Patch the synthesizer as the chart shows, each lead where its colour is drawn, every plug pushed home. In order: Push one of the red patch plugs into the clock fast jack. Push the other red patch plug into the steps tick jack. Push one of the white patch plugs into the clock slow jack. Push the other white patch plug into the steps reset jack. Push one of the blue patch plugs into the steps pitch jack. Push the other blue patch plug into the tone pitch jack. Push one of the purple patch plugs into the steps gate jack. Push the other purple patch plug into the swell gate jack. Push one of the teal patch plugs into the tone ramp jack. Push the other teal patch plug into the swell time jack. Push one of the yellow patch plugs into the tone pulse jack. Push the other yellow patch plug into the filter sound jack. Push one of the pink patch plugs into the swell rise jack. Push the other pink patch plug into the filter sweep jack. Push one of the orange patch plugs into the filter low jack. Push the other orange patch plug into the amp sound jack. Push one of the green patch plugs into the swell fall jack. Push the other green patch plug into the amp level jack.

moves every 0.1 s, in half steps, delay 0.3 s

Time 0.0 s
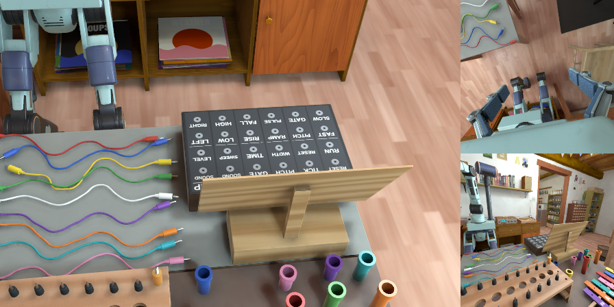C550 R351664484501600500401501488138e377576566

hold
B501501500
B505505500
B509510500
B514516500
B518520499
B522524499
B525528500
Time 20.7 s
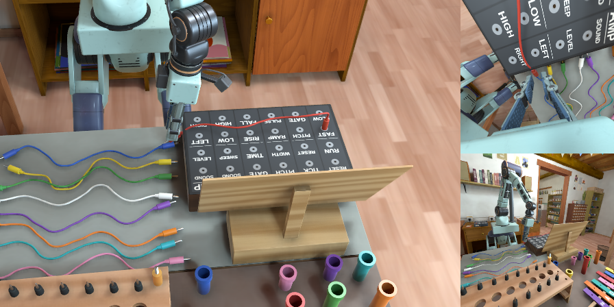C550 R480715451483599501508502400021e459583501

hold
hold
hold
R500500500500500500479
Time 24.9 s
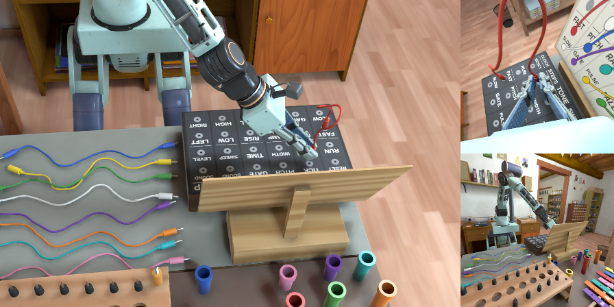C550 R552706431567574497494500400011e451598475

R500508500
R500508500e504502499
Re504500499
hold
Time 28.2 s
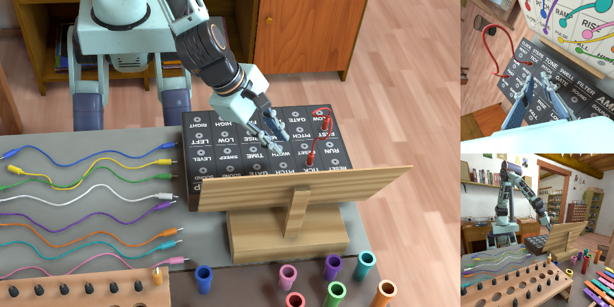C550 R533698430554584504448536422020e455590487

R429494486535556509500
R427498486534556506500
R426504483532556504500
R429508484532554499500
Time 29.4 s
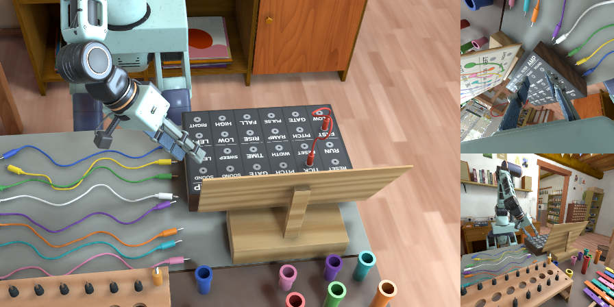C550 R488700421558581506430546554042e446589486

R462538494538546478500
R468542494538544478500
R476544497538542478500
R482544498536538478500
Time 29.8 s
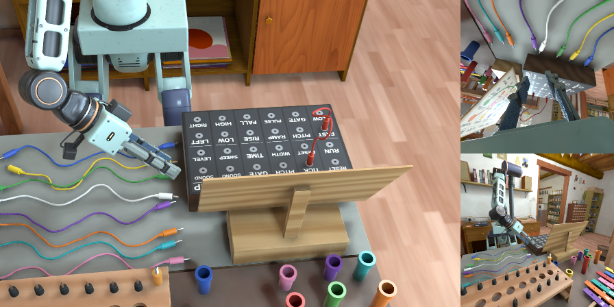C550 R478707418571570504463532587042e440595478

R486538498531532480500
R492526500523520486500
R496518501515512492500
R498510499506506495500
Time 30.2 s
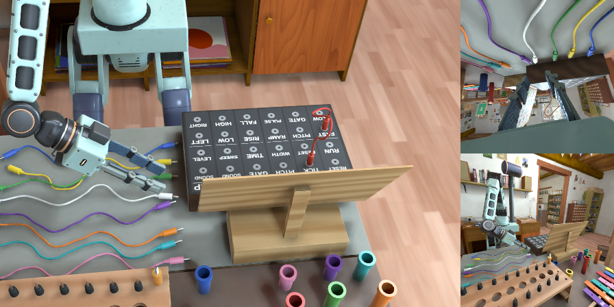C550 R473717418582557499495509599042e432605469

R500502500
hold
hold
R506514502500502500477
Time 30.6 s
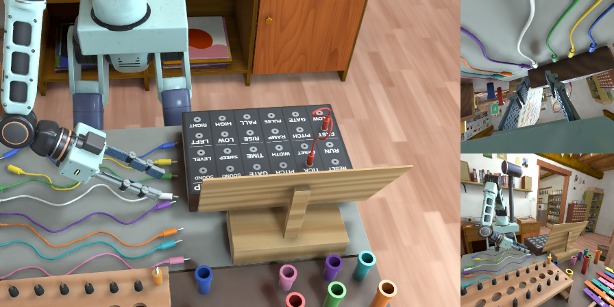C550 R472720417586552497504500600042e428610465

R511528504
R510530503
R504524501
R503520503
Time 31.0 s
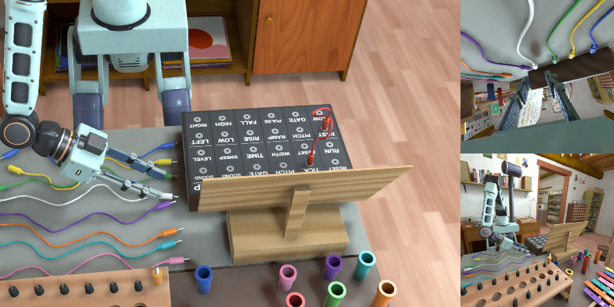C550 R473722418585552496505500600036e428611465

R505516504
R506510506
R508508507
R506508506
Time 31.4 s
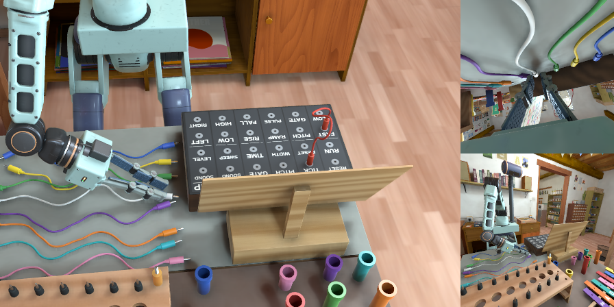C550 R474727418586552496504500600019e428614462

R503506503
hold
hold
R502504501499500502481
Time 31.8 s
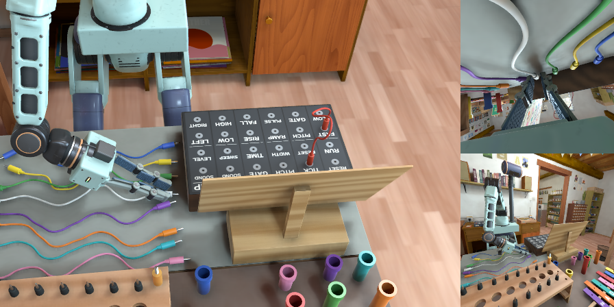C550 R476728419586552496505500600019e428615462

hold
hold
hold
hold
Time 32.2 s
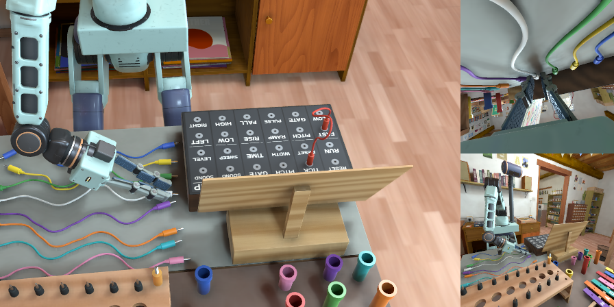C550 R476729420585552496505500600017e428615462

hold
R500498500
R500490500
R500474500
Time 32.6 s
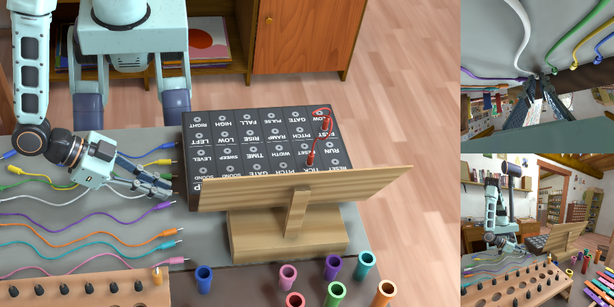C550 R476729420585552496505500600011e428615462

R500458500
R503444505498496506500
R504434514495492515500
R510430528490486524500
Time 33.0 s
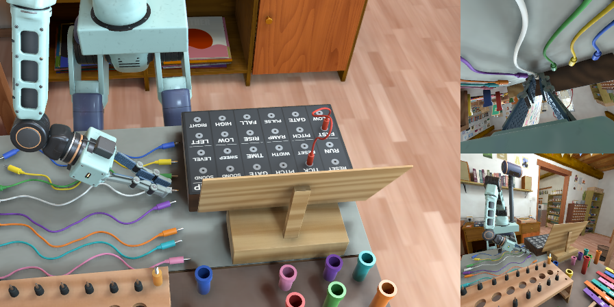C550 R476725420585552496505500600011e429613463

R518430543485480535500
R530434553480474544500
R540440561479470546500
R551448564480468544500
